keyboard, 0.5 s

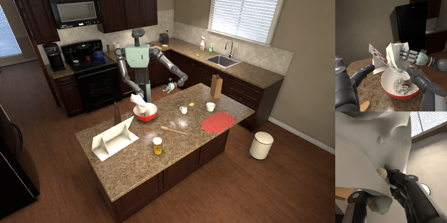R -317 1130 1788, 6 -33 -94, 84 -49 22, 0, tips 0 -17 142, 23 -9 142, 0 1 147, -23 -7 143. L -62 1048 1849, -88 9 -46, -43 26 87, 72, tips 0 46 145, 23 -101 131, 0 -44 147, -23 -102 129. Base. Camera 2303, 0 59 81, 100 0 0

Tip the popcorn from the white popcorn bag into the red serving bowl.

R> r10
